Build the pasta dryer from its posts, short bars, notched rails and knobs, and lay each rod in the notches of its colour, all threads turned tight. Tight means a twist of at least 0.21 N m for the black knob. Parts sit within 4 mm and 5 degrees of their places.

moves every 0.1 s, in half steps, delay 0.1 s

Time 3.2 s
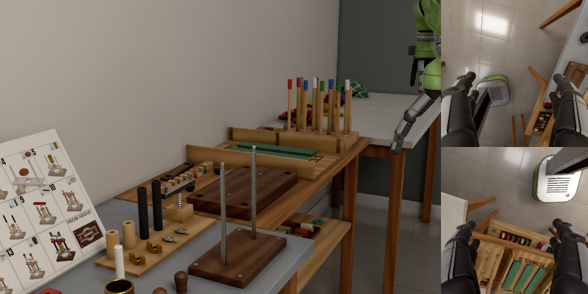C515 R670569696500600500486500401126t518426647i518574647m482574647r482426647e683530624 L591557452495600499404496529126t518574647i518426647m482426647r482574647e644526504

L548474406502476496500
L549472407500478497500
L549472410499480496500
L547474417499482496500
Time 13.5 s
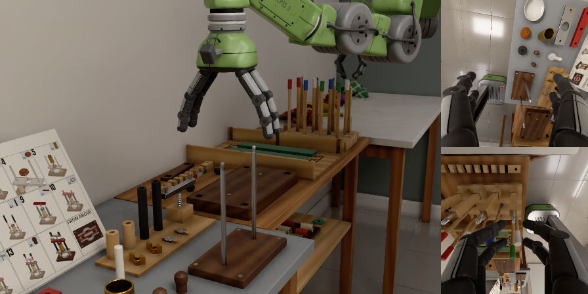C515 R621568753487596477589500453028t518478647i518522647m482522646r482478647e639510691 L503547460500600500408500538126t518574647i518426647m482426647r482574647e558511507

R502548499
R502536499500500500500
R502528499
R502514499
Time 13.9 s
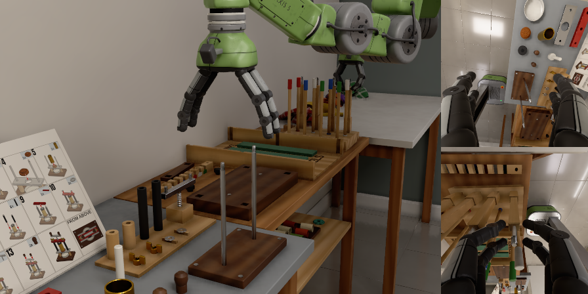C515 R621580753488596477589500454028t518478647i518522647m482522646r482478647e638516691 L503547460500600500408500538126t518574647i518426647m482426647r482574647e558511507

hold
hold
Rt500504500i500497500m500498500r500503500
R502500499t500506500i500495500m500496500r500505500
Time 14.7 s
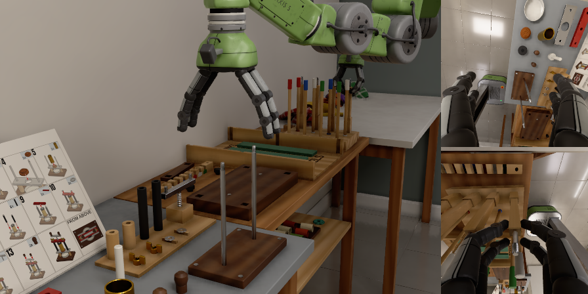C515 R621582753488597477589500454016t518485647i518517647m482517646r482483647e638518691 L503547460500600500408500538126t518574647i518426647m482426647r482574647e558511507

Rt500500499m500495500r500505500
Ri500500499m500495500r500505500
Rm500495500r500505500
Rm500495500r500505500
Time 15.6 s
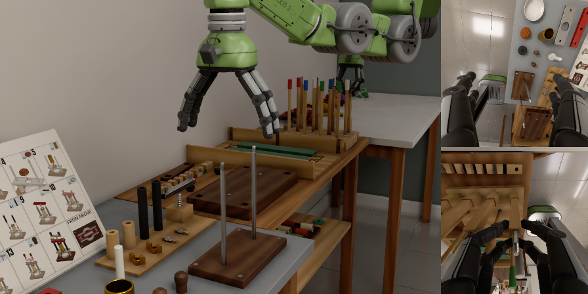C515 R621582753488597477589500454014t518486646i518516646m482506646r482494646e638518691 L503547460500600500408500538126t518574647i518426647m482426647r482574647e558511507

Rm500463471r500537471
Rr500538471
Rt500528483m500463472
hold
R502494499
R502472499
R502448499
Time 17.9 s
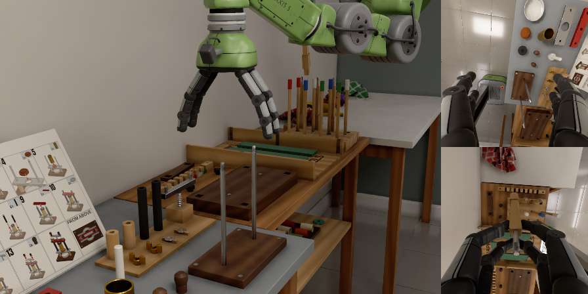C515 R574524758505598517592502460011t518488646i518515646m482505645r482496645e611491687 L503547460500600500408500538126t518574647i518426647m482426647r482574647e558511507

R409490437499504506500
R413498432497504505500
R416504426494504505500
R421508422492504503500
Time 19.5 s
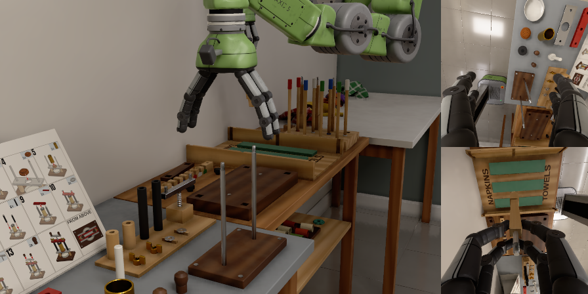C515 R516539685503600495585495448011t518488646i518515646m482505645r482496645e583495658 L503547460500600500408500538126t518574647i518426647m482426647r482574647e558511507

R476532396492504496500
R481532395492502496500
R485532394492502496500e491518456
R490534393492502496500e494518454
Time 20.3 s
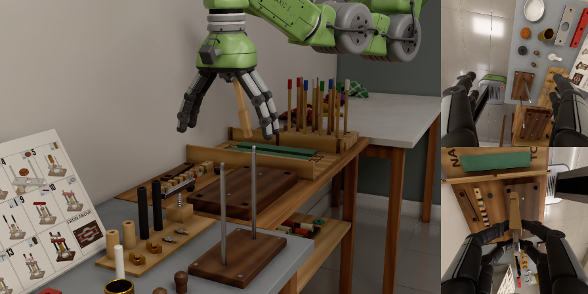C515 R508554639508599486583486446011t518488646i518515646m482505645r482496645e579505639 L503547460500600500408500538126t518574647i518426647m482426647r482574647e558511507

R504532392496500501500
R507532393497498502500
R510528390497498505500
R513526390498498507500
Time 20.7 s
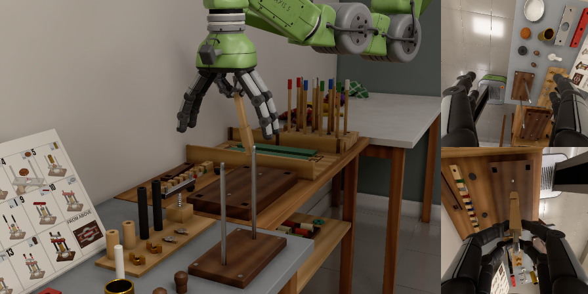C515 R508561616508598485583485447011t518488646i518515646m482505645r482496645e579513628 L503547460500600500408500538126t518574647i518426647m482426647r482574647e558511507

R513526390497498510500
R513522390496496511500
R514516389496496514500
R513512390492496516500
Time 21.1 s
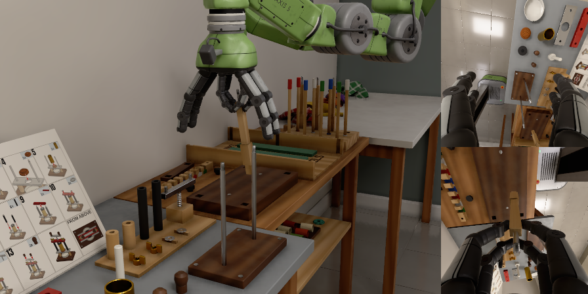C515 R510566592502599483585490449011t518488646i518515646m482505645r482496645e583521618 L503547460500600500408500538126t518574647i518426647m482426647r482574647e558511507

R513508398491496517500
R510502410492498516500
R509504434493498513500
R507510461495500509500
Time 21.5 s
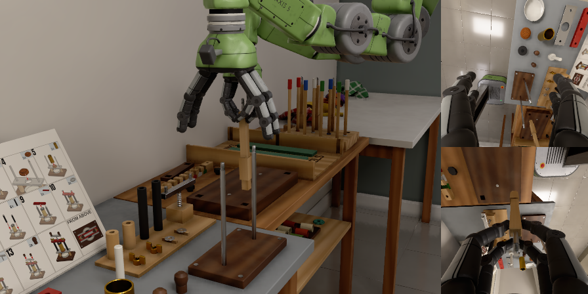C515 R512568571491597479587497451011t518488646i518515646m482505645r482496645e588527609 L503547460500600500408500538126t518574647i518426647m482426647r482574647e558511507

R505508483
hold
R503498500
hold
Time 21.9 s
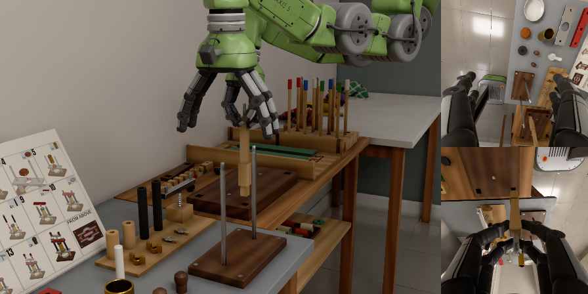C515 R512570567488597477587499451011t518488646i518515646m482505645r482496645e590529608 L503547460500600500408500538126t518574647i518426647m482426647r482574647e558511507

hold
hold
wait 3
R504498505
hold
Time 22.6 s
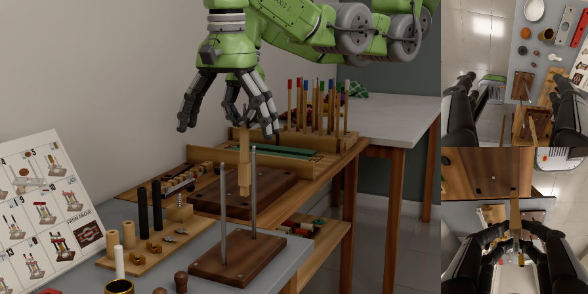C515 R512570567488597477587499451011t518488646i518515646m482505645r482496645e590529608 L503547460500600500408500538126t518574647i518426647m482426647r482574647e558511507

hold
hold
hold
hold
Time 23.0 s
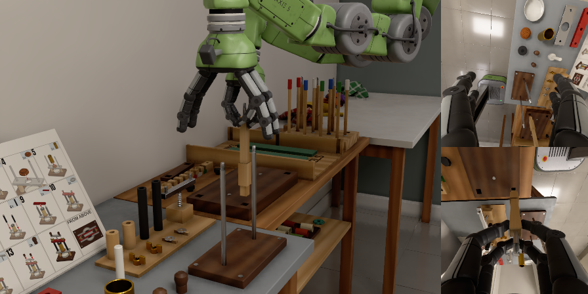C515 R512570568488597477587499451011t518488646i518515646m482505645r482496645e590530608 L503547460500600500408500538126t518574647i518426647m482426647r482574647e558511507

hold
R502508503500498500500
R502518506
R502522506500498500500
R501520504
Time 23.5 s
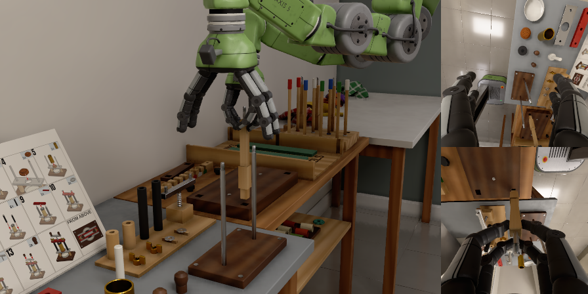C515 R512572568488597477588499452011t518488646i518515646m482505645r482496645e590530608 L503547460500600500408500538126t518574647i518426647m482426647r482574647e558511507

R502514503
R504508502
R503504500
R503506500
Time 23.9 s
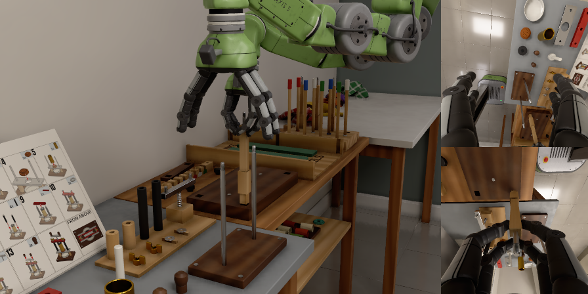C515 R512576569489597477588499452011t518488646i518515646m482505645r482496645e590531609 L503547460500600500408500538126t518574647i518426647m482426647r482574647e558511507

R503514500
R504524502
R504530502
R503530500
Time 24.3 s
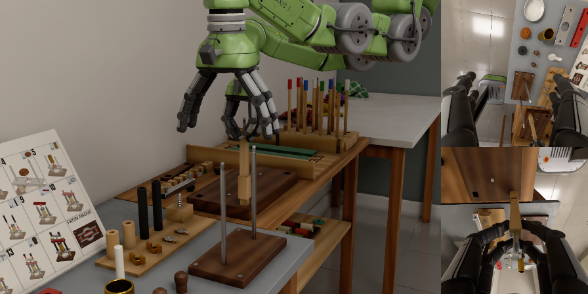C515 R512580569489597477588499452011t518488646i518515646m482505645r482496645e591532609 L503547460500600500408500538126t518574647i518426647m482426647r482574647e558511507

R503520500
hold
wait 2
Rt500515493i500477490m500479488r500521488
Rt500499500i500499500m500499500r500501500
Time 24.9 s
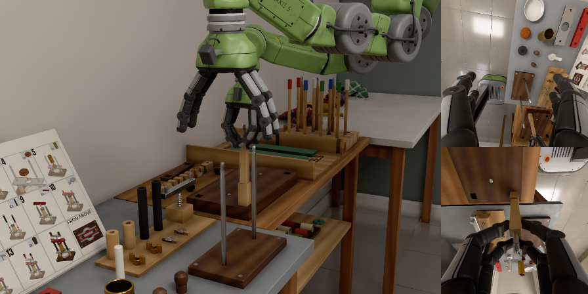C515 R512583568489597477588499452011t518488646i518515646m482505645r482496645e591534609 L503547460500600500408500538126t518574647i518426647m482426647r482574647e558511507

Ri500501500m500501500r500499500
Rt500499500i500501500m500501500r500499500
Rt500499499i500501499m500501499r500499499
Rt500498499i500502499m500502499r500498499
Rt500493500i500507500m500511500r500489500
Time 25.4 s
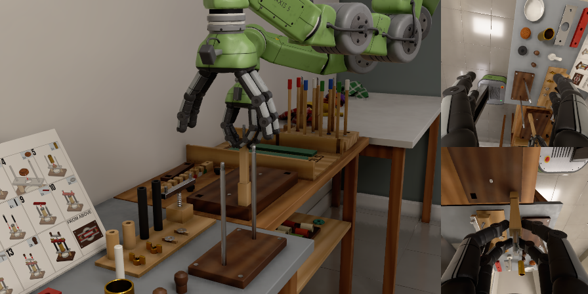C515 R512583568489597477588499452017t518485646i518518646m482508645r482493646e591534609 L503547460500600500408500538126t518574647i518426647m482426647r482574647e558511507

Rm500511501r500488501
Rt500497501i500504501m500509501r500490501
Ri500500501m500505501
Ri500497500
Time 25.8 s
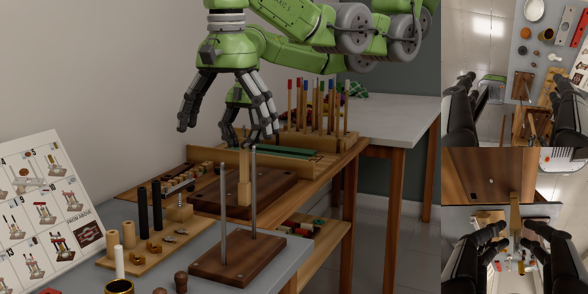C515 R512583569489597477588499452029t518479646i518524646m482518646r482481646e591534609 L503547460500600500408500538126t518574647i518426647m482426647r482574647e558511507

Ri500496500r500499500
hold
hold
R503476500
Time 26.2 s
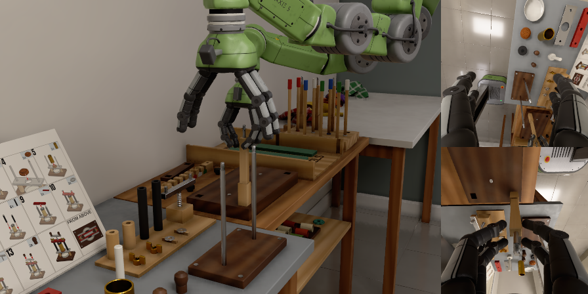C515 R512583568489597477588499452025t518480646i518521646m482520647r482480646e591534609 L503547460500600500408500538126t518574647i518426647m482426647r482574647e558511507

R503450500
R503432500
R505432503
R508446514
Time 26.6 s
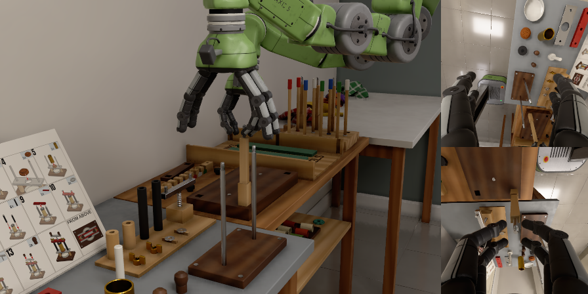C515 R512573568488596477588499452024t518480646i518520646m482520647r482480646e590531609 L503547460500600500408500538126t518574647i518426647m482426647r482574647e558511507

R517466528502498499500
R527478550
R536482574500498500500
R544486590500496500500
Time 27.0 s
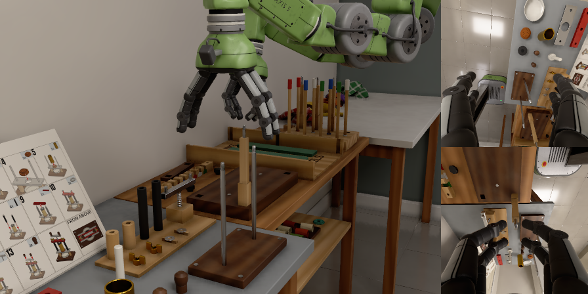C515 R515566576488597477588499453024t518480646i518520646m482520647r482480646e592530611 L503547460500600500408500538126t518574647i518426647m482426647r482574647e558511507

R547486601503496500500
R546486604
R545488602502496499500t500499500i500501500m500501500r500499500
R545490602
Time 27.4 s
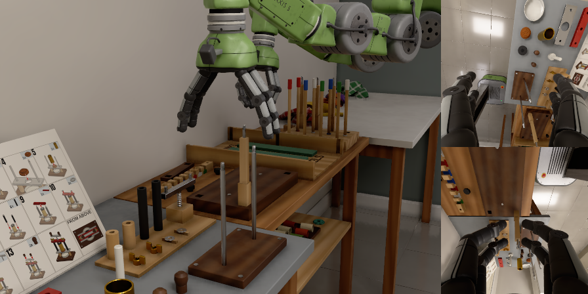C515 R524563597488597477589500455024t518480646i518520646m482520647r482480646e601534620 L503547460500600500408500538126t518574647i518426647m482426647r482574647e558511507

R544490603502496499500
R543490606
R540492606503498498500
R539494607503498498500
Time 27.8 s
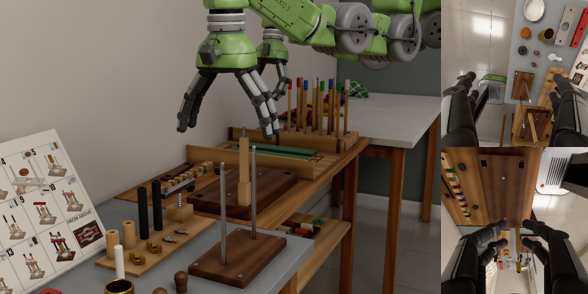C515 R532561615488597477590501457026t518479646i518521647m482521647r482479646e609534629 L503547460500600500408500538126t518574647i518426647m482426647r482574647e558511507

R537496608502496499500
R536496609
R533498609503498500500
R531498610
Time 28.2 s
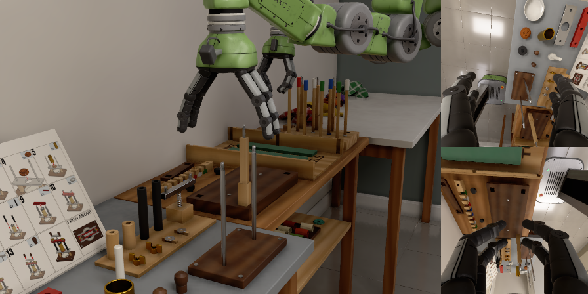C515 R540560641489597477591501458026t518479646i518521647m482521647r482479646e615530636 L503547460500600500408500538126t518574647i518426647m482426647r482574647e558511507

R530498609
R532498608
R532498608
R534496608
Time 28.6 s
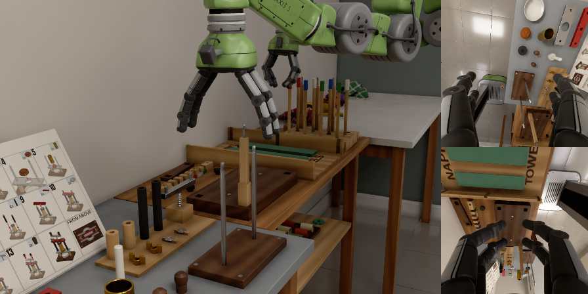C515 R546560664489597478591501459026t518479646i518521647m482521647r482479646e617526643 L503547460500600500408500538126t518574647i518426647m482426647r482574647e558511507

R538496605
R542492605
R548490602
R553486599
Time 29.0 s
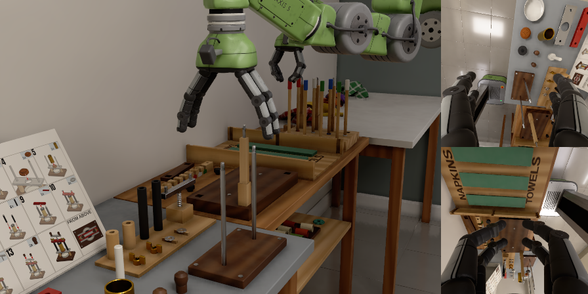C515 R554559686489597478591501459026t518479646i518521647m482521647r482479646e617521651 L503547460500600500408500538126t518574647i518426647m482426647r482574647e558511507

R557484598
R562484594
R565484591500502500500m500501500r500499500
R565484589
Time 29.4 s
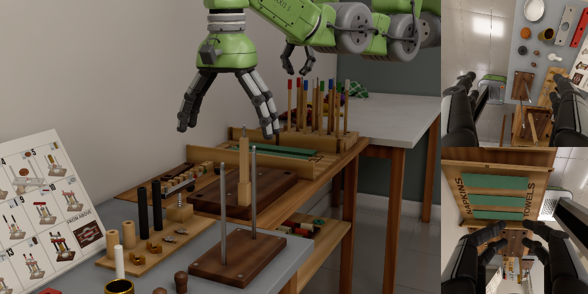C515 R566555706489597478591501459026t518479646i518521647m482521647r482479646e619515660 L503547460500600500408500538126t518574647i518426647m482426647r482574647e558511507

R568486589
R570488588500502500500
R570492588
R570496588502502499500
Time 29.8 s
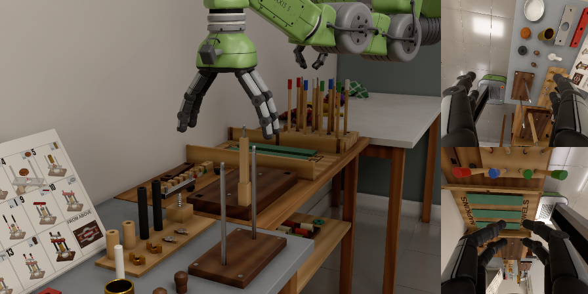C515 R578553722488597477591501458026t518479646i518521647m482522647r482478646e622508671 L503547460500600500408500538126t518574647i518426647m482426647r482574647e558511507

R570500588502504499500
R570504588
R568510586500502500500
R567514585500504500500
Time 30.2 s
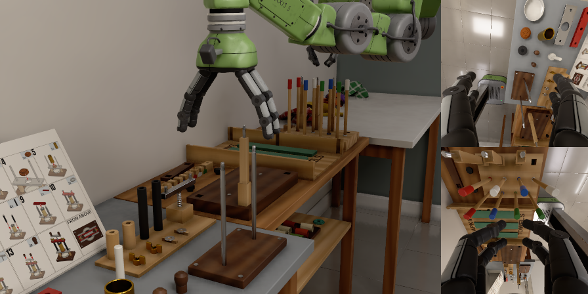C515 R594553743488596476590500456026t518479646i518521647m482522647r482478646e626503684 L503547460500600500408500538126t518574647i518426647m482426647r482574647e558511507

R561516580t500499500i500501500
R549516566503502500500
R536516548503502500500
R520522525
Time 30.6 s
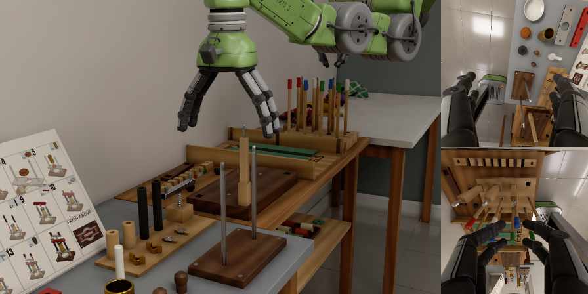C515 R606557759488596476589500454028t518478646i518522647m482522647r482478646e630500698 L503547460500600500408500538126t518574647i518426647m482426647r482574647e558511507

R505526506
R500520500
R499508498
hold
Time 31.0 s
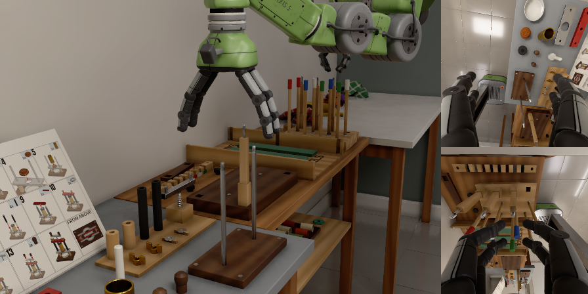C515 R607561761488596476589500454028t518478646i518522647m482522647r482478646e631501700 L503547460500600500408500538126t518574647i518426647m482426647r482574647e558511507

hold
hold
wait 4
R501500494
hold
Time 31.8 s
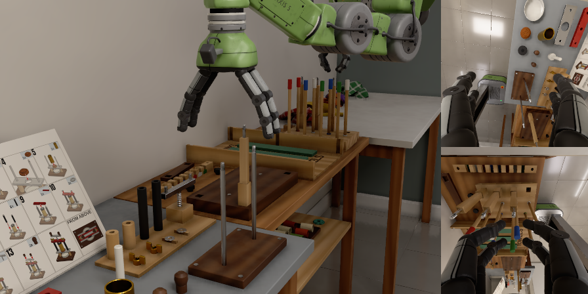C515 R607561761488596477589500454028t518478646i518522647m482522647r482478646e631502700 L503547460500600500408500538126t518574647i518426647m482426647r482574647e558511507

hold
hold
hold
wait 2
R502516499
